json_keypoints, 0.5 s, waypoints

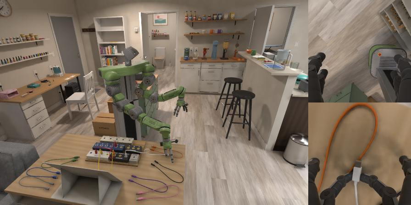R 660 -57 798, 5 8 -100, 85 -52 0, 126, tips 18 -83 142, 18 82 143, -18 6 142, -18 -19 147. L 363 385 905, 0 0 -100, 0 -100 0, 126, tips 18 74 147, 18 -74 147, -18 -74 147, -18 74 147. Base. Camera 1457 -771 1775, -73 54 -43, 61 79 -4
{"right": {"points": [654.1, -66.5, 917.6, 597.6, -18.5, 798.3, 722.2, -94.8, 798.1], "thumb": [18.4, -83.2, 142.5], "index": [18.4, 82.3, 142.6], "middle": [-18.4, 5.8, 141.9], "ring": [-18.4, -18.9, 147.5]}, "left": {"points": [363.0, 385.5, 1025.0, 362.7, 312.3, 905.2, 362.8, 458.4, 904.9], "thumb": [18.4, 74.0, 146.6], "index": [18.4, -74.1, 146.5], "middle": [-18.4, -74.1, 146.5], "ring": [-18.4, 74.1, 146.5]}, "base": [0.0, 0.0, 0.000]}

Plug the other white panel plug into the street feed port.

{"right": {"points": [654.6, -66.1, 916.3, 598.4, -18.0, 796.9, 723.0, -94.4, 796.9], "thumb": [18.4, -80.2, 144.0], "index": [18.4, 82.1, 142.5], "middle": [-18.4, -8.5, 134.0], "ring": [-18.4, -3.0, 140.8]}, "left": {"points": [363.0, 385.8, 1023.3, 362.7, 312.8, 903.3, 362.8, 458.9, 903.3]}, "base": [0.0, -0.1, 0.000]}
